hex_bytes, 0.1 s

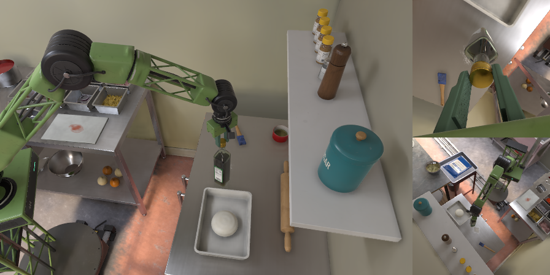R 30 861 718, 0 100 0, -82 0 -57, 31. Camera 1141, -3 75 66, 100 4 0

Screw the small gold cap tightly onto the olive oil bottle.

7FE7F58348058008FFFFF
